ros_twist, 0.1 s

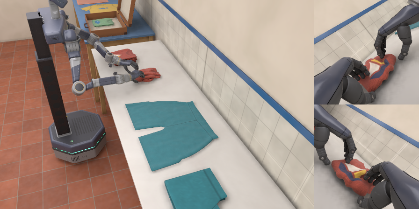R 537 -299 32, 52 24 -82, 74 35 58, 43, tips 15 18 124, 21 76 126, 4 76 125, -13 76 122, -27 78 110. L 538 -183 31, 47 -34 -82, -67 47 -58, 42, tips 15 -18 124, 21 -76 126, 4 -76 126, -13 -77 122, -28 -79 110. Base. Camera -110 -2049 1226, 33 71 -62, 91 -41 1

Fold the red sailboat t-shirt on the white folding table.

right_twist: {linear: {x: 0.023, y: 0.011, z: -0.009}, angular: {x: 0.00, y: 0.00, z: 0.00}}
right_gripper: {position: 0.043}
right_thumb: {thumb_x: 0.000, thumb_y: 0.000, thumb_z: 0.000}
right_index: {index_x: 0.000, index_y: 0.000, index_z: 0.000}
right_middle: {middle_x: 0.000, middle_y: 0.000, middle_z: 0.000}
right_ring: {ring_x: 0.000, ring_y: 0.000, ring_z: 0.000}
right_little: {little_x: 0.000, little_y: 0.000, little_z: 0.000}
left_twist: {linear: {x: 0.021, y: -0.009, z: -0.010}, angular: {x: 0.00, y: 0.00, z: 0.00}}
left_gripper: {position: 0.044}
left_thumb: {thumb_x: 0.000, thumb_y: 0.000, thumb_z: 0.000}
left_index: {index_x: 0.000, index_y: 0.000, index_z: 0.000}
left_middle: {middle_x: 0.000, middle_y: 0.000, middle_z: 0.000}
left_ring: {ring_x: 0.000, ring_y: 0.000, ring_z: 0.000}
left_little: {little_x: 0.000, little_y: 0.000, little_z: 0.000}
cmd_vel: {linear: {x: 0.000, y: 0.000}, angular: {z: 0.00}}
